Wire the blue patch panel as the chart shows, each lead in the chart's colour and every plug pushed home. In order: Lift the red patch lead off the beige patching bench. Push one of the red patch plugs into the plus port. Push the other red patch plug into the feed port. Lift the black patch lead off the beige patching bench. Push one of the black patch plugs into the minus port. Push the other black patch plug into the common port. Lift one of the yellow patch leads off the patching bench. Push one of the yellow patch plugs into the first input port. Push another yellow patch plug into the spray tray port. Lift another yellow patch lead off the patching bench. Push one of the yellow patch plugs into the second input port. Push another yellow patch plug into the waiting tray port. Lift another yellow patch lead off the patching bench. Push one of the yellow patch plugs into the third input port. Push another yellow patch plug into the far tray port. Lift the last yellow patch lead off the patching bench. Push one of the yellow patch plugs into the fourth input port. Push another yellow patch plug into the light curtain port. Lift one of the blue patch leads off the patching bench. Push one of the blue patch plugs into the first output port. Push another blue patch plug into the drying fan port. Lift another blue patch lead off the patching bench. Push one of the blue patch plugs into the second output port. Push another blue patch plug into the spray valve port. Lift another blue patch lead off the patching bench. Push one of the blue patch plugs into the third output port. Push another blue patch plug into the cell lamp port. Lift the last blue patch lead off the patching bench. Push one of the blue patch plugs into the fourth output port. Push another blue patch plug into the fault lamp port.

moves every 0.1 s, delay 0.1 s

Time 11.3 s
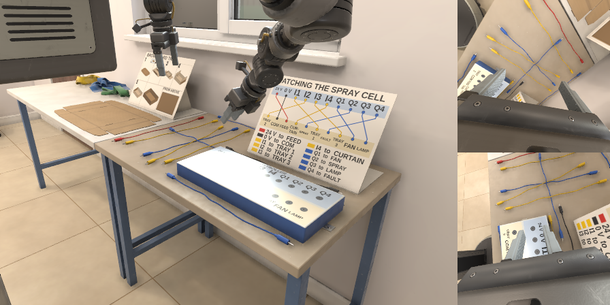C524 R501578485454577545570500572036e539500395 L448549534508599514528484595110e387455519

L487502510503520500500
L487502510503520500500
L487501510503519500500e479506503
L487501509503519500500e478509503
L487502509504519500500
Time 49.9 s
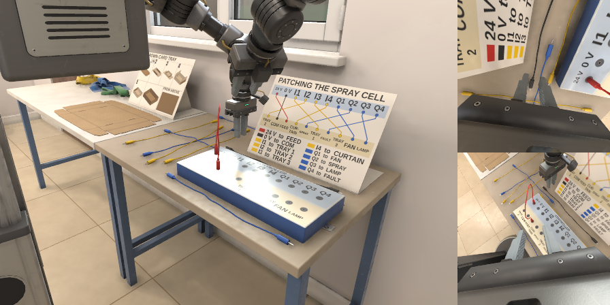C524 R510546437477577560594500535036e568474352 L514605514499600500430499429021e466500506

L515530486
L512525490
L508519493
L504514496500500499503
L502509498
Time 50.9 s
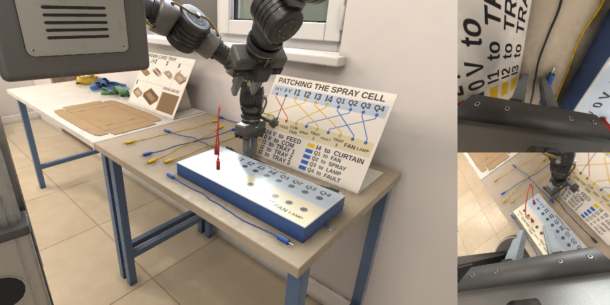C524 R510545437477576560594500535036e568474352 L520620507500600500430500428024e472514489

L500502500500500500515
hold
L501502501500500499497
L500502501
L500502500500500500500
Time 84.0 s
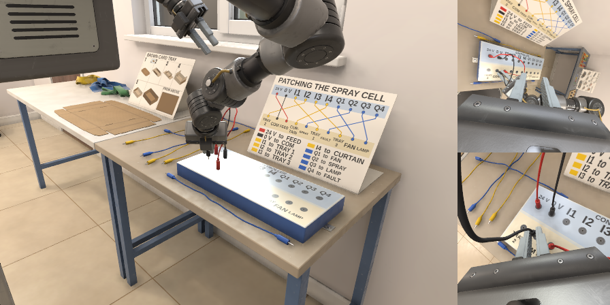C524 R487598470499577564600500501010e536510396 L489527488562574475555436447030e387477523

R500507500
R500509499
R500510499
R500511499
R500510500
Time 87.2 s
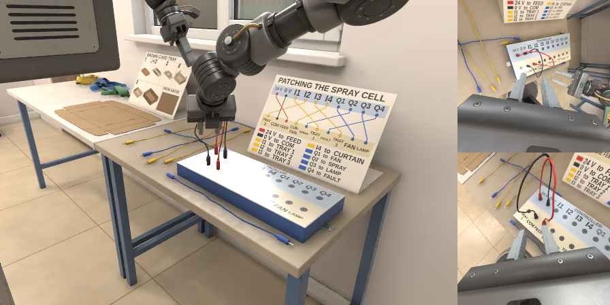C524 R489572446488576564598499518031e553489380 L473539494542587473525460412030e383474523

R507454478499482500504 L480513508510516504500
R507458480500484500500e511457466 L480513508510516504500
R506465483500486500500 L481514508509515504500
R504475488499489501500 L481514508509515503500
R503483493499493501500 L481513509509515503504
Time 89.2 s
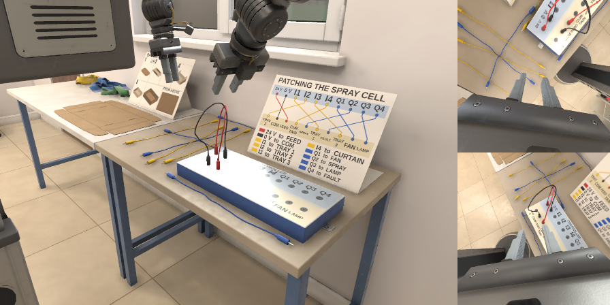C524 R501545438469577556587500549035e566463363 L459554510517598490464497407031e390472530

B556498476
B551498479
R497498497 B539499486
B524499491
hold
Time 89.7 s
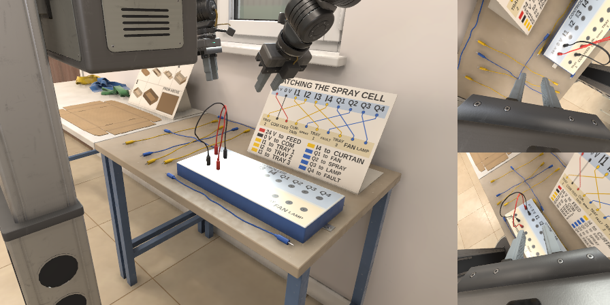C524 R526546450472577558590501543035e585463370 L490555525514598489458496409031e423472550

hold
hold
hold
hold
hold
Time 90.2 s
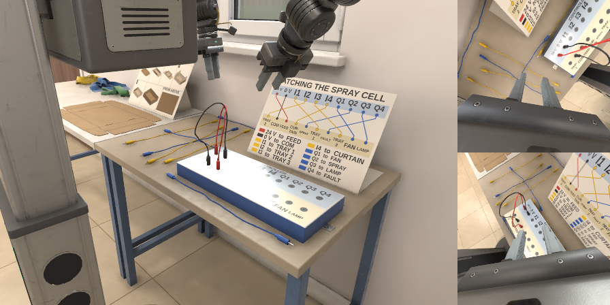C524 R525545449473576558591500543035e585463370 L489555524515598489458497409031e424472550

hold
hold
hold
hold
L500506501501502501500 B500500500
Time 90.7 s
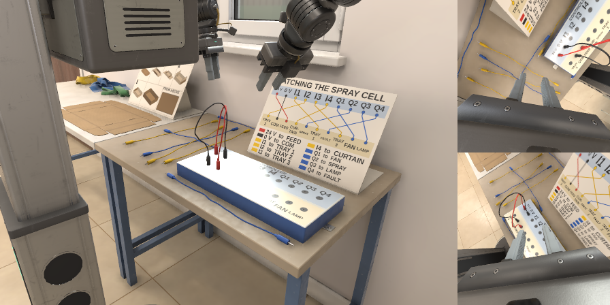C524 R525545450472576558590500543035e585463370 L489555524515598489458497409031e423472550

L499513500502504502500
L498523499503508503500
L497531499504511504500
L499540497505514505500
L501546495506515506500
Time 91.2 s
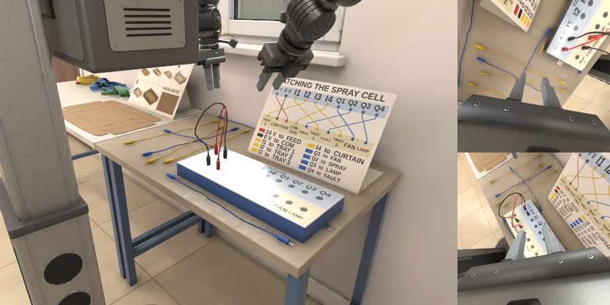C524 R525545450472577558590500543035e585463370 L488565524509599492447498415031e428476550

L509546488506514505500
L516543482505512504500
L524536474503508503500
L530530469502505501500
L535524465
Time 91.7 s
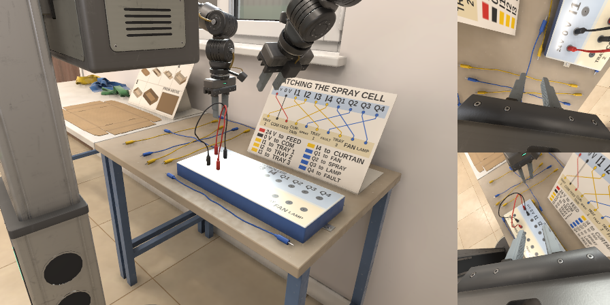C524 R525546450472577558590500543035e585463370 L496587515500600499431499428031e446489543

L536521464e544516470
L533518467501500500500
L528515473
L519510480
L512506488
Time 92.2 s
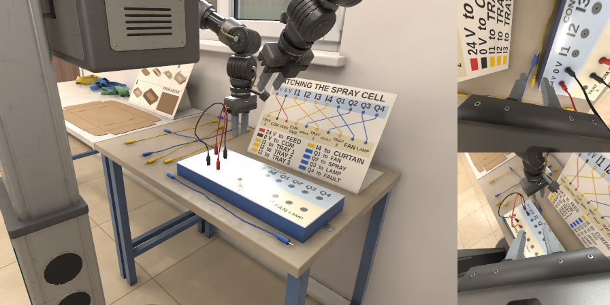C524 R526546450472576558590500543035e585463370 L512597499499600500430500428031e466497528

L505502495
hold
L500500500
hold
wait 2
L504503497498500501497
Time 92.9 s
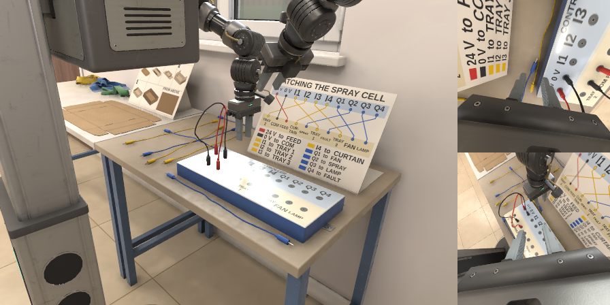C524 R525546450472576558590500543035e585463370 L514598497500600500430500428031e469499525

L509506492497500503489
L515512486495500505500
L519517482494500506486
L519522482494500506500
L515524484495500505500
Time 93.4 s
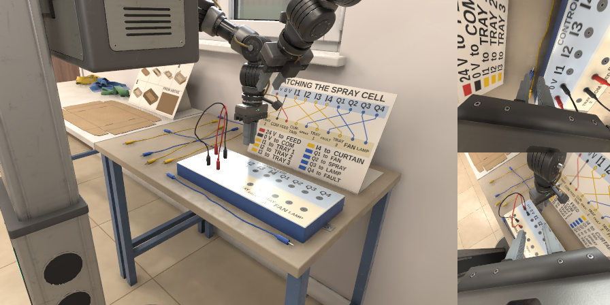C524 R525546450472577558590500543035e585463370 L520603491493599493431490429015e478504514

L509524489
L503522494499500501500
L499519498
L498514498
L498511498
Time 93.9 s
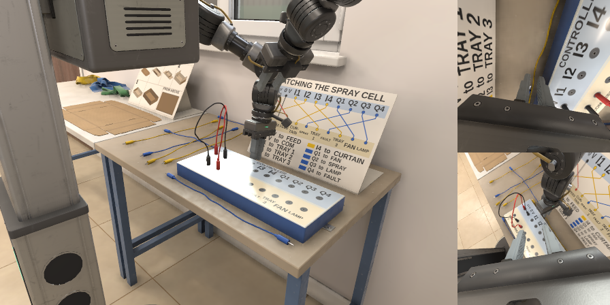C524 R525545450472577558590500543035e585463370 L524614487489599489431484429015e482510505

L499508498
L499507499500500499500
L499507500501500498500
L500507501503500497500
L501506501504500496500
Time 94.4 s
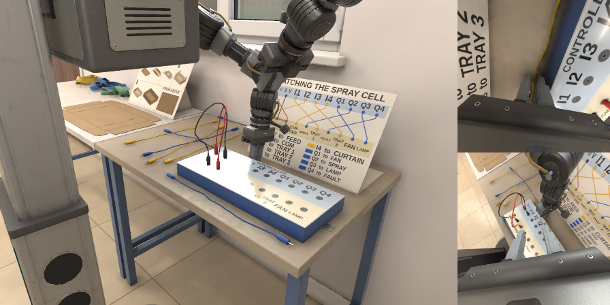C524 R525546450472576558590500543035e585463370 L523619487490599490431486429015e481514504

L501504501505500495500
L502503502506500494500
L502503502505500495500
L502502502504500496500
L502502502
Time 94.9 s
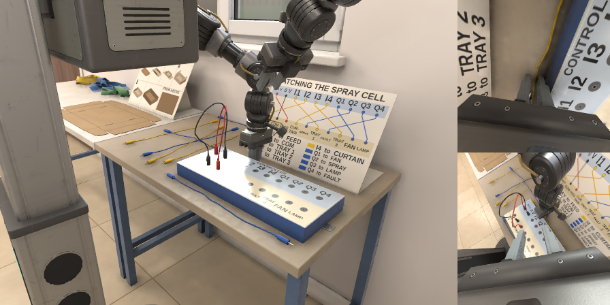C524 R525545450472576558590500543035e585463370 L523620487499600499430498428014e479514507

hold
hold
L501501502500500500485
hold
hold
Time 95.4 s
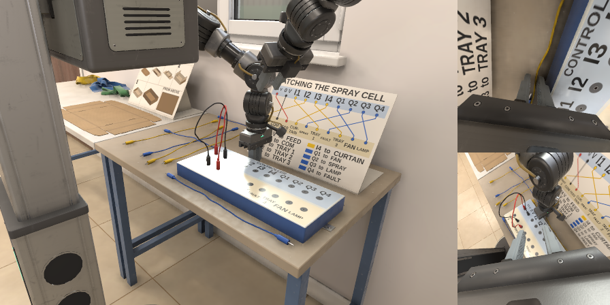C524 R525545450472576558590500543035e585463370 L523620487500600500430500429014e479514507

hold
hold
hold
hold
hold
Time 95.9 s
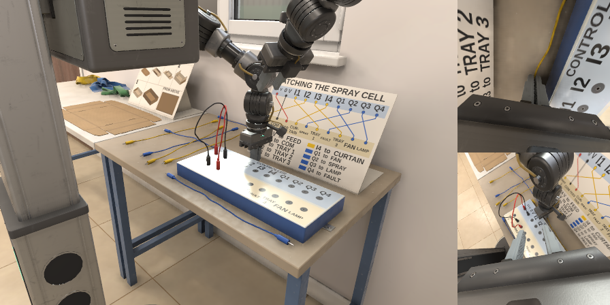C524 R525545450472576558590500543035e585463370 L524620488500600500430500429002e479514507

hold
L499498500
L497493501500500500500
L494484506
L488477512
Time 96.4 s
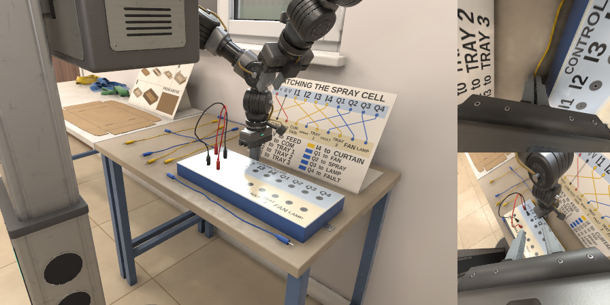C524 R526546450472576558590500543035e585463370 L523618488500600500430500428002e478513508

L480471521
L472468527
L467468532499499500500
L464468535499498500500
L463469535498496499500
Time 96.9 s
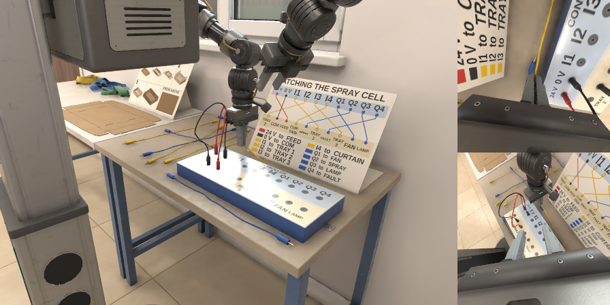C524 R525546450472576558590500543035e585463370 L511603500501600500431500428002e468503525

L464468535497494498500
L465467535496491497500
L467465533496489496500
L470461529495487496500
L474456525494487496500
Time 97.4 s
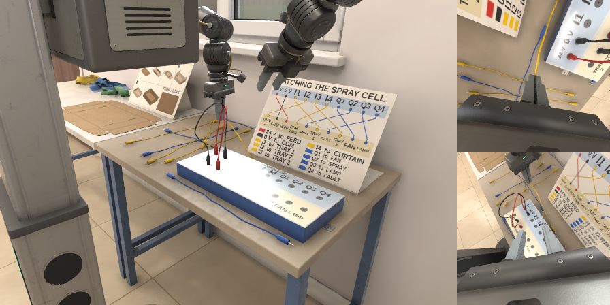C524 R525546450472576558590500543035e585463370 L492584519508600494444500417002e437488546

L481450519494487496500
L488446513495487495500
Re500499500 L494443507495487495500e469468506
L498441503495487496500
L501439500495487496500
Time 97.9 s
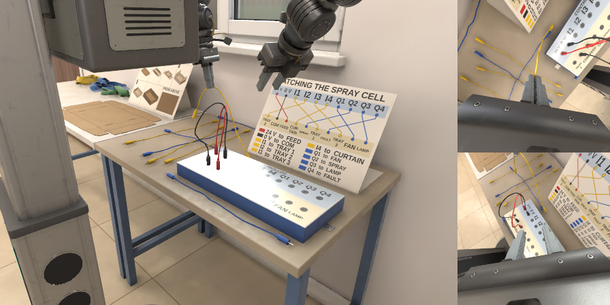C524 R525545450472576558590500543035e585463370 L486559525518598489462496408002e420477551

L501440499495488496500
L502439500495488496500
L502441500495488496500e483471497
L502446500496489496500e484467495
L502454499496491497500e486471495
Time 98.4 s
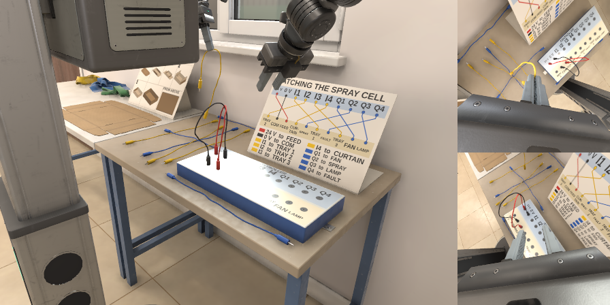C524 R525546450472577558590500543035e585463370 L486529525528595486483490402002e409462551

L501466499497494498500
L501478500498496498500
L501490500499498499500
hold
hold
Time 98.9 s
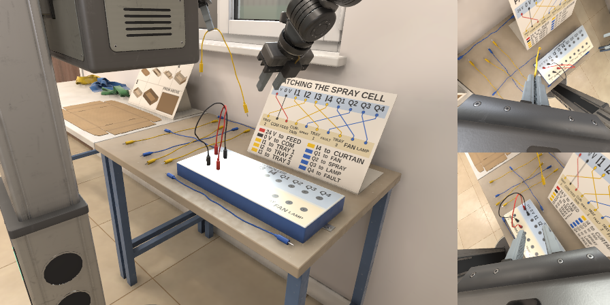C524 R525545450472576558590500543035e585463370 L487516525532593485491487401002e405453549

hold
hold
L500499500
hold
hold
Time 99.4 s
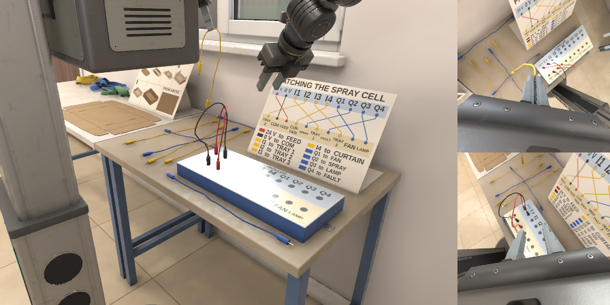C524 R525545450472576558590500543035e585463370 L487516525532593485490487401002e405453549

hold
B496500501
B485500505
B469500511
B455499517
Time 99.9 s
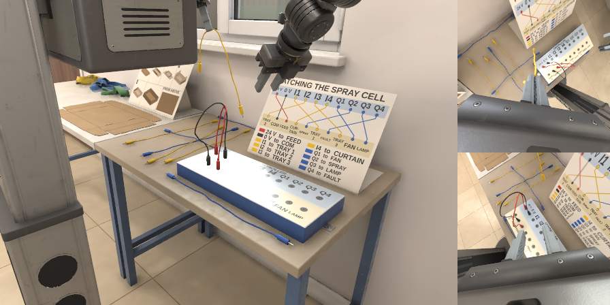C524 R522546448471577557590501544035e581463369 L482517523532594485492486401002e398453544

B445499521
B442499521
L497499498 B444499519
L503501501 B453499517
B467500512
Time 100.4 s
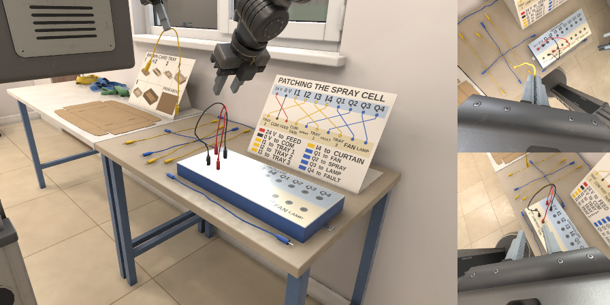C524 R497545435468576556587500550035e565463362 L452515507534593488498488401002e372453527

L505502503 B483500505
hold
hold
hold
hold
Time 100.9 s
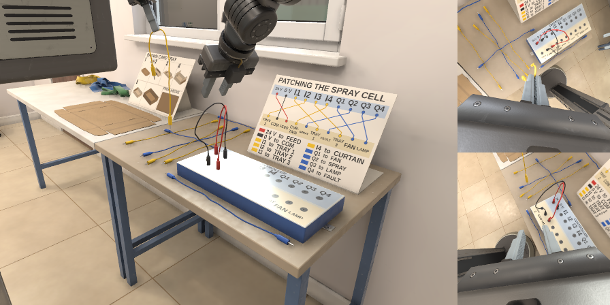C524 R493546433467577555586500551035e559463359 L447516504533593488500487401002e363453519

hold
hold
hold
hold
hold
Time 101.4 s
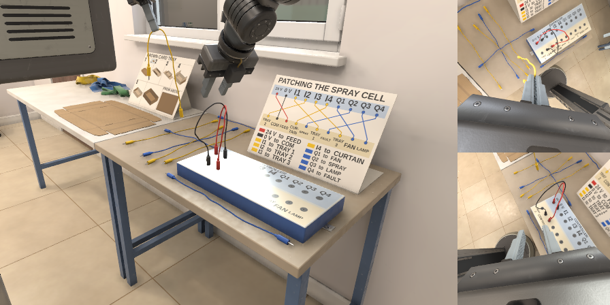C524 R492545432467576555586500551035e559463359 L447516503534593488500487401002e363453519

hold
hold
hold
hold
hold
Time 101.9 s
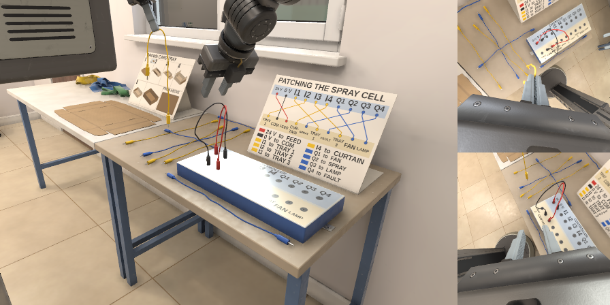C524 R492545432467576555586500551035e559463359 L447516503533593488500487401002e363453519

hold
hold
hold
hold
hold
